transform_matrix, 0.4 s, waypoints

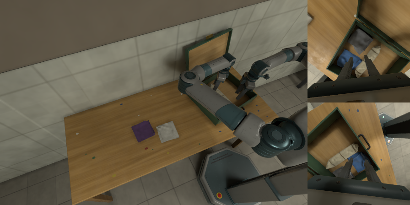R 453 -35 201, -1 12 -99, -84 53 7, 45. L 582 68 200, 3 0 -100, 81 -59 2, 45. Base. Camera 20 722 1168, 52 -16 -84, -35 -94 -4
right matrix: -0.535 -0.845 -0.008 0.453 -0.839 0.531 0.119 -0.035 -0.096 0.071 -0.993 0.201; gripper: 0.045
left matrix: 0.585 0.810 0.028 0.582 0.811 -0.586 0.005 0.068 0.020 0.020 -1.000 0.200; gripper: 0.045
base: 0.000 0.000 0.000

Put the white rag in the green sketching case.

right matrix: -0.091 -0.995 -0.041 0.501 -0.978 0.082 0.191 -0.006 -0.187 0.058 -0.981 0.210
left matrix: 0.100 0.994 -0.042 0.522 0.995 -0.101 -0.009 0.095 -0.013 -0.041 -0.999 0.210
